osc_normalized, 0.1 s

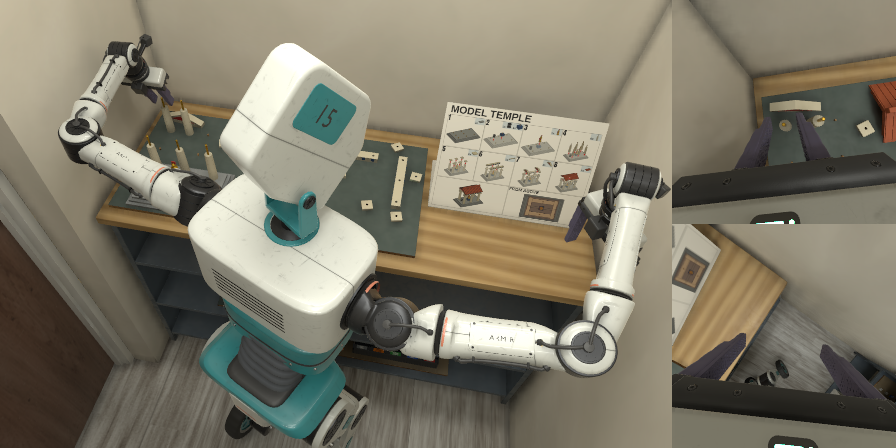R 442 -492 1119, 7 -6 -100, -64 -76 0, 128. L 374 753 996, 40 18 -90, 41 -91 0, 42. Base. Camera -369 -391 2030, 51 34 -79, 57 -82 2

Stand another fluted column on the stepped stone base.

[0.000, 0.000, 0.000, 0.000, 0.000, 0.000, -1.00, -0.001, 0.001, -0.093, 0.000, 0.000, 0.000, 0.35, 0.000, 0.000, 0.000]
